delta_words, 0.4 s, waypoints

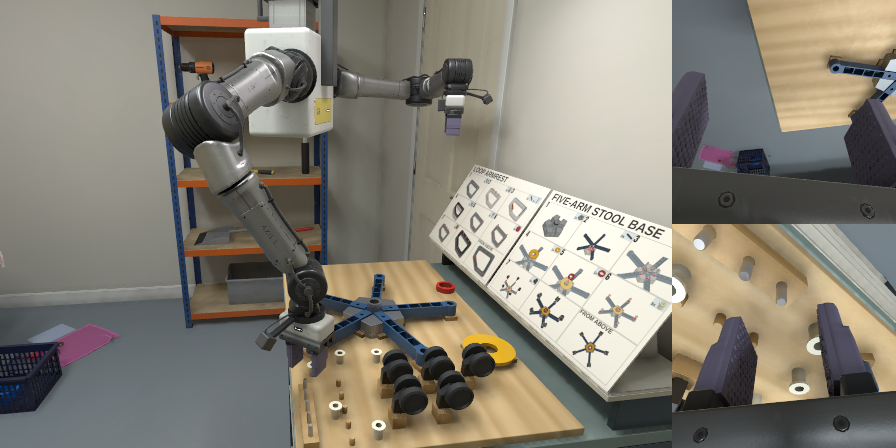R -52 496 700, 0 100 0, -86 0 51, 44. L 362 94 1327, 0 100 0, -20 0 -98, 94. Base. Camera 1406, 0 29 96, 100 -1 0

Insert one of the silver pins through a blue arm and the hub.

R left 1 down 9 away 1 tipaway 0 L right 0 B500500500
